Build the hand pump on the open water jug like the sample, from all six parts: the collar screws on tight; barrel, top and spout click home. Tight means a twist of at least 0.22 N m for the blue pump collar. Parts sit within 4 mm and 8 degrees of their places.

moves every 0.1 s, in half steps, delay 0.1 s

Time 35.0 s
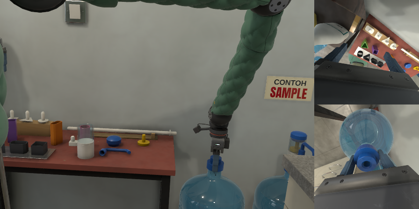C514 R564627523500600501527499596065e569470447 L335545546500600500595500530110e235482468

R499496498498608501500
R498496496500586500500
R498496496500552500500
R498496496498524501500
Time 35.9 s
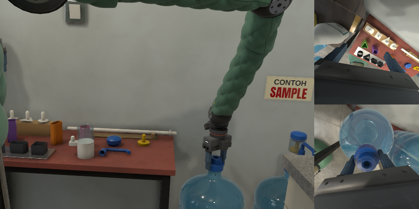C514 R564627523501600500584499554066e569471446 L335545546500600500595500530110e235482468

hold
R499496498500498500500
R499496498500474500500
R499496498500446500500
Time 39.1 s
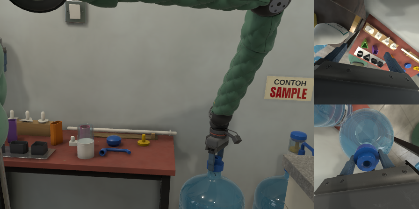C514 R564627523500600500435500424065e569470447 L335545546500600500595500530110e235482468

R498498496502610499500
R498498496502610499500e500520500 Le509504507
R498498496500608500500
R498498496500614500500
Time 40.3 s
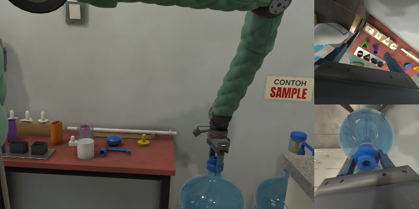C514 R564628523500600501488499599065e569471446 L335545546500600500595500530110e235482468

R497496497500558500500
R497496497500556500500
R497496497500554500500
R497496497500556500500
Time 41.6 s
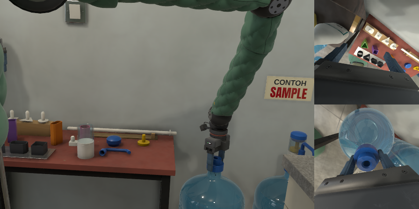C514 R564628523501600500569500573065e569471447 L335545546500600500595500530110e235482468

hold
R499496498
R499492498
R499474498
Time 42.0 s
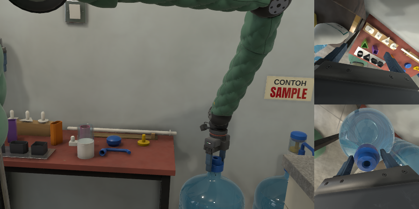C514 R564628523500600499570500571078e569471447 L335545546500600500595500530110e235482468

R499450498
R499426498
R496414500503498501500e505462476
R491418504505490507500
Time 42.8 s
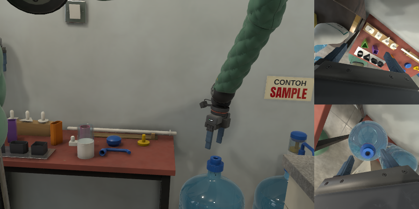C514 R559605527491599506560501580076e570455438 L335545546500600500595500531110e235482468

R437468552532452526476
R435468553537452526500
R434468551538454525500
R435468553541456522500
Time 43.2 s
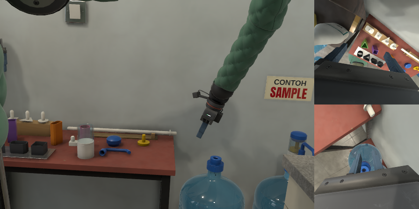C514 R547598538467592520530490595030e571458436 L335546546500600500595500530110e235482468

R434474551543458519500
R445486544535468516500
R454500536526478511500
R466514523518486506500
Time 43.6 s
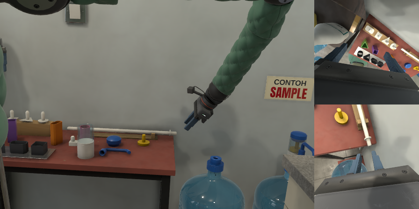C514 R533594550446577533504463593030e571466439 L335545546500600500595500530110e235482468

R482522508510494503500
R492514501
hold
hold
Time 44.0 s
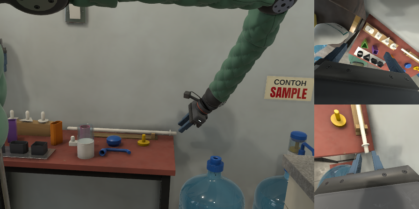C514 R529598553443574535501458591030e571469441 L335546546500600500595500530110e235482468

hold
R493506503500498500500
R486518508
R477528512
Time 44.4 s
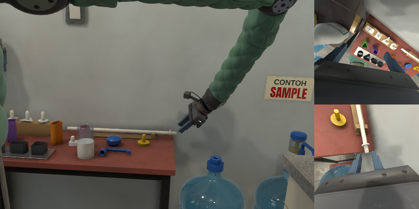C514 R529599553443574535500458591030e570470442 L335545546500600500595500531110e235482468

R473530513
R477526512
R483516507
R490506502
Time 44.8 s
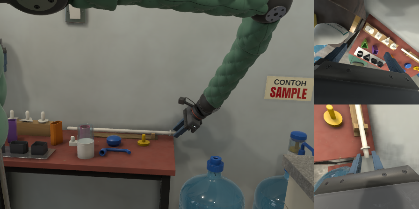C514 R524606556443574534500458591030e569475447 L335546546500600500595500530110e235482468

hold
hold
R499496498500500500470
hold
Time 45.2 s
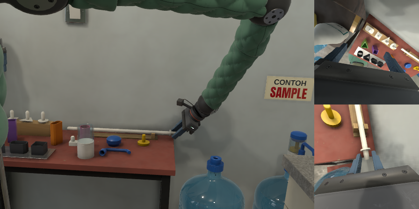C514 R523607556443574535500458591030e568476448 L335545546500600500595500530110e235482468

hold
hold
hold
hold
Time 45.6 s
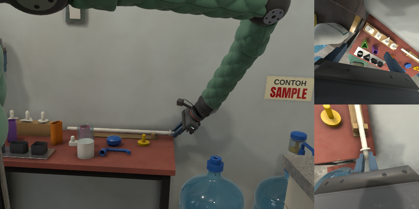C514 R523607557443574534500458591013e568476448 L335545546500600500595500530110e235482468

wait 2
R499476498
R500450496
R504420488501500497500
R505400481e514462455
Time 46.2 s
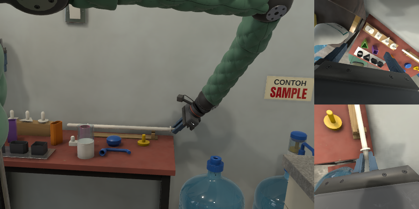C514 R523601556443575534500458591013e569473446 L335546546500600500595500530110e235482468

R508390473498500496500e514458445
R514390466497500493500
R520394464498500490500
R524398464497500488500
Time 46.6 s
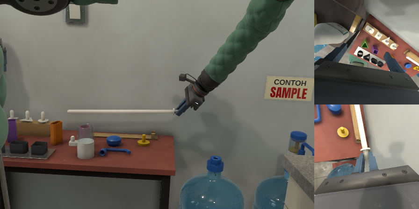C514 R526578551447578534498459591013e572461432 L335545546500600500595500531110e235482468

R538400465497500486500
R548404465496500484500e498448458
R556404468494500481500e495446461
R557404470493502479500e491444467
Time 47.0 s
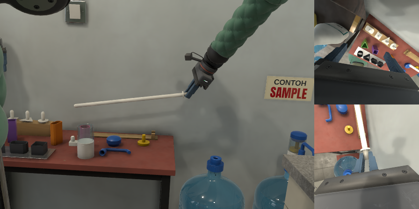C514 R534558544456584532494462592013e572447419 L335545546500600500595500530110e235482468

R558402472494502474500e487438473
R553404472494502474500e484438476
R553400472492502471500e481434480
R551398471493504468500e475432482
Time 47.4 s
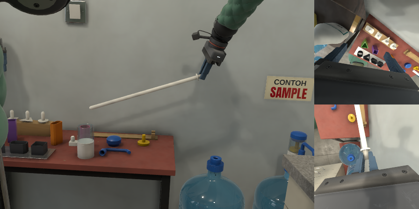C514 R547538538473592528488468594013e569431410 L335545546500600500595500530110e235482468

R547394472493504466500
R544394469492504464500
R536392468492506460500
R529394464493508456500e447402502
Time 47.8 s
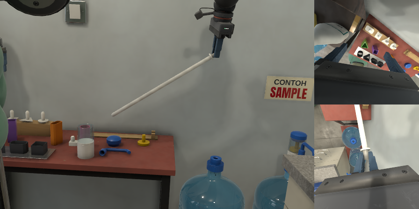C514 R558514531504597522484479596013e559407402 L335545546500600500595500530110e235482468

R520392464491510447500e433392515
R508398462490510444500e424392527
R489416463491512441500e449432529
R480436467493514440500e488486529
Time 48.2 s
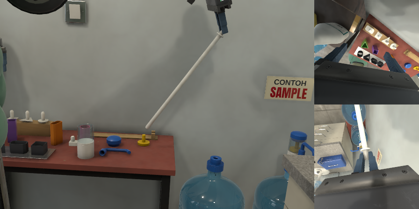C514 R560495525539591515485491598013e547388403 L335545546500600500595500530110e235482468

R479462474496514443500e516522543
R482484482496512448500e512518566
R500506494498510458500
R519520505499508470500
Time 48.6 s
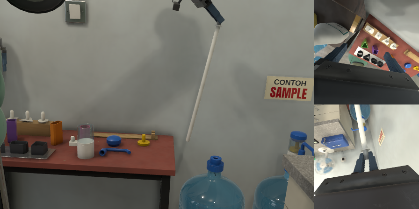C514 R557489521575566506492499600013e545386412 L335545546500600500595500530110e235482468

R539532510499506481500
R549538508499504487500
R536538503
R514530498
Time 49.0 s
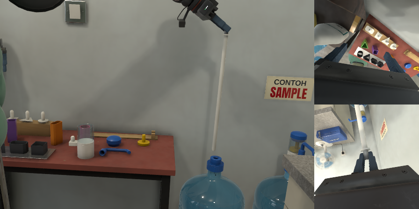C514 R565497523582558503496500600013e546389420 L335546546500600500595500530110e235482468

R500514496
R498502496
R497496497
hold
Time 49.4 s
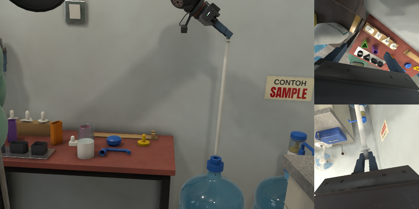C514 R566500523582558504496500600013e547391422 L335545546500600500595500530110e235482468

hold
hold
R500496496
R500496494
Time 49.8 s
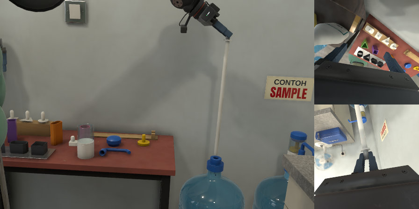C514 R566500523581558504496500600013e547391423 L335546546500600500595500531110e235482468

hold
hold
hold
R500508500
R498522501
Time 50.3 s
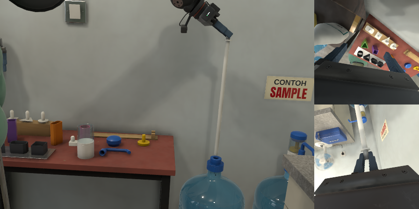C514 R566500523581558504495500600013e547391422 L335545546500600500595500530110e235482468

R500530500
R499534498
R498536496502498499500e513528536
R496542495e513532538
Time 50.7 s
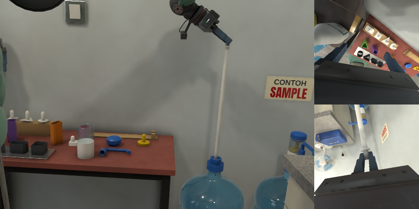C514 R566507524582558503496500600013e549395426 L335546546500600500595500530110e235482468

R497562497e522550547
R498588496e530572557
R499602498e534584562
R499608498e533592560
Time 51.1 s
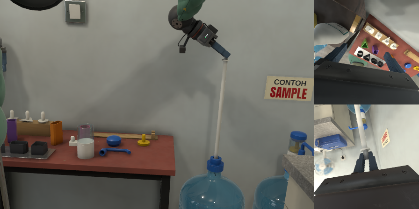C514 R566521523582557504495500600013e553402433 L335545546500600500595500531110e235482468

R499608498500500500500e534598555
R498606496e533604549
R498606494e530608546
R498608494
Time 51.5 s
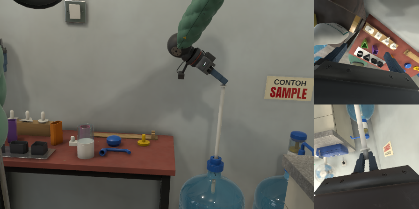C514 R566545524582557504495500600013e559420443 L335545546500600500595500530110e235482468

R498606496
R497606497
R497608497
R499608498
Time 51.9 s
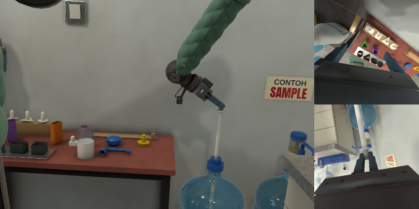C514 R566571523582557504495500600013e565447450 L335545546500600500595500530110e235482468

R499606498
R498606496
R497602497
R497592497
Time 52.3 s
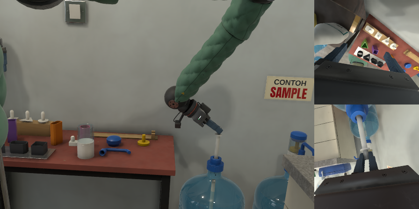C514 R566592523582557504495500600013e567465451 L335545546500600500595500530110e235482468

R498572496
R499552498
R499534498
R497528497
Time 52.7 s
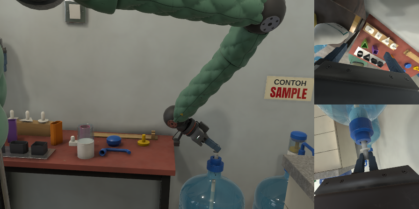C514 R566609523582557504495500600013e567482450 L335545546500600500595500530110e235482468

R499514498
R499502498
hold
hold
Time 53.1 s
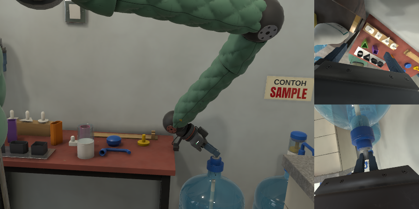C514 R566613523582557504495500600013e567486450 L335545546500600500595500530110e235482468

R499500498498500501517
hold
hold
hold
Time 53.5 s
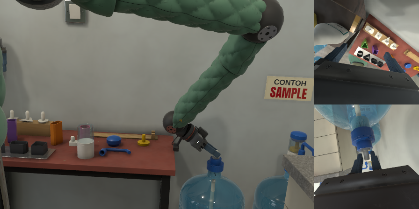C514 R566614523582558504495500600030e567487450 L335546546500600500595500530110e235482468

R490486497
R474476495
R452462494
R434452492498498501500
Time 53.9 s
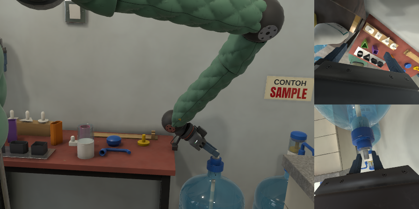C514 R563612523582558504495500600030e567486450 L335545546500600500595500530110e235482468

R418446490489492505500
R410448485476482510500
R407452484467474514540
R415460483461468516540
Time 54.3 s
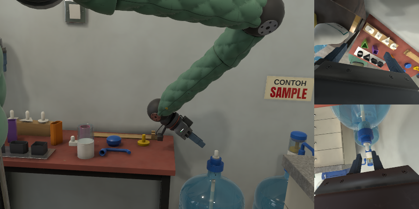C514 R547602522579561504488509599030e567482451 L335545546500600500595500530110e235482468

R419464481456462518540
R423470482456460518540
R424472484458458519522
R424474484461456520500
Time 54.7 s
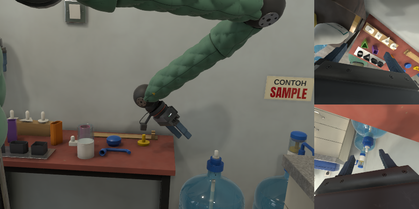C514 R527594518568573504457537582082e567476451 L335545546500600500595500530110e235482468

R422474484461454520500
R421474483463454520500
R421474483465452521500
R421476483467450520500
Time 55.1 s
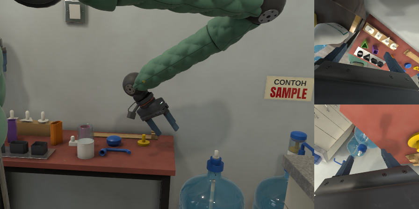C514 R513590515557582503431547555082e567475452 L335545546500600500595500530110e235482468

R423476482469450519500
R421476483472448520500
R422476484474448521500
R420476483476446521500
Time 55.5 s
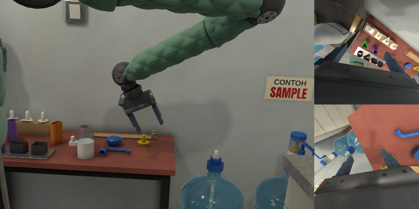C514 R495585512542591502409541509082e567476452 L335545546500600500595500530110e235482468

R421476483479446522500
R421476483481446521500
R420476483482444520500
R420478483485444521500
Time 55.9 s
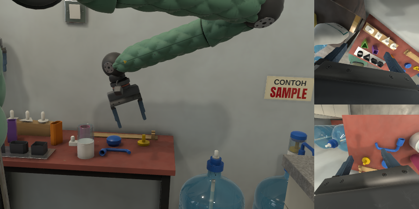C514 R480581509528596502408528471082e567478453 L335545546500600500595500530110e235482468

R421478483488444522500
R417478482489442522500
R413480482493444520500
R405482479495448519500
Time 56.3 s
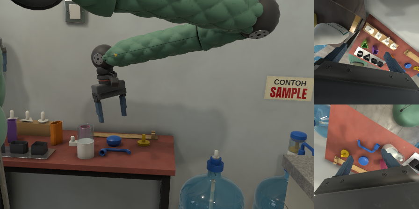C514 R463576506513599501426510433082e565486454 L335545546500600500595500530110e235482468

R407490480496458517500
R421502483498472512500
R447514487500486504500
R473522492501494502500
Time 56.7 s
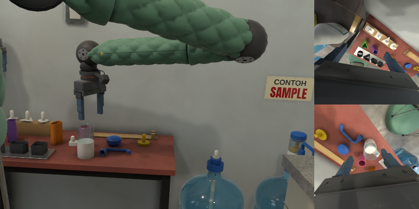C514 R444575503501600500449501414082e560504458 L335545546500600500595500530110e235482468

R492520497
hold
R501500497500500500500
hold
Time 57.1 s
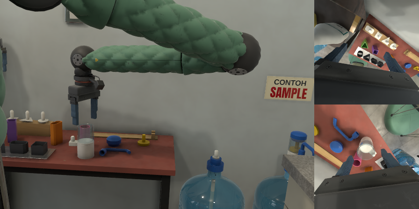C514 R441579502500600500452500412082e558510459 L335545546500600500595500530110e235482468

hold
R500516500
R501538502500498500500
R500556500
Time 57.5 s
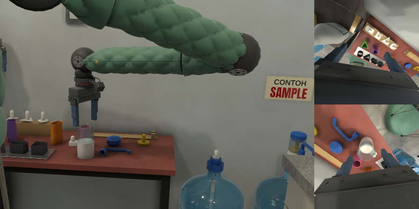C514 R441582503500600500452500412082e558511458 L335545546500600500595500530110e235482468

R499564498
R498568496
R498566496
R499554498
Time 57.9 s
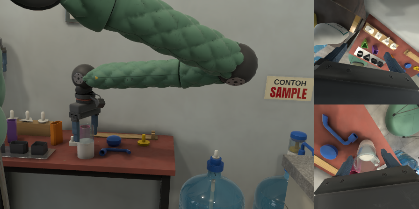C514 R441596503500600500453500412082e557517457 L335545546500600500595500530110e235482468

R499542498
R498522496
hold
hold
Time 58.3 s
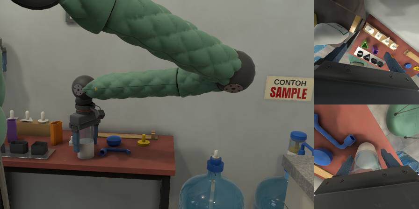C514 R441604503500600500453500412082e555522456 L335545546500600500595500530110e235482468

R499498498500500500460
R499498498500500500460
R499496498500500500460
R499496498500500500460
R499496498500500500490
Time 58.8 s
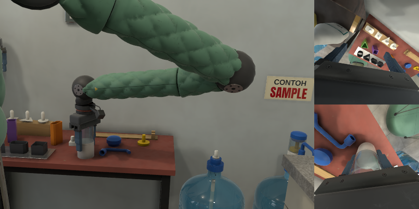C514 R441604503500600500453500412058e555522456 L335545546500600500595500530110e235482468

R499496498500500500490
R499496498500500500490
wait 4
R498476496
R501456497
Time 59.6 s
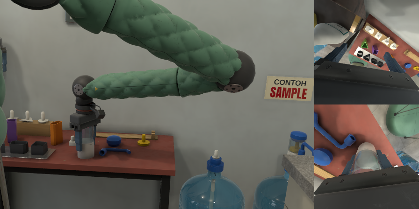C514 R441604503500600499453499412058e555522456 L335545546500600500595500530110e235482468

R509442501502498499500
R524442501500496500500
R552450507500490500500
R578464511500482500500
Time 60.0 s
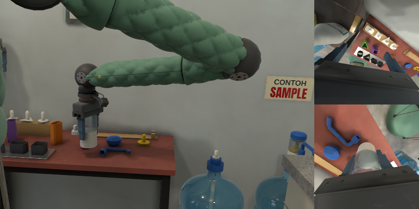C514 R445592503500600500455500411058e558514456 L335545546500600500595500530110e235482468

R599474514500472500500
R606482515500464500500
R606486517500460500500
R606490517500458500500
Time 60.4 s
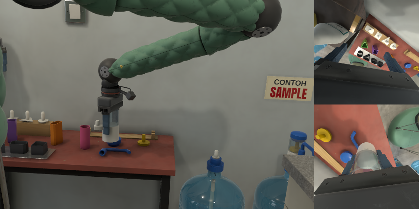C514 R466588507500600500476500403058e566484453 L335545546500600500595500530110e235482468

R606492515500458500500
R606494517500456500500
R606494517500456500500
R608496516500456500500
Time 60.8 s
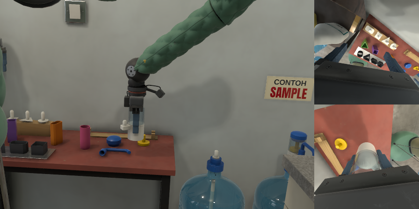C514 R491588511500600500511500401058e566450450 L335545546500600500595500531110e235482468

R607496514500456500500
R606496515502456499500
R606496517502456499500
R606498515499456498500
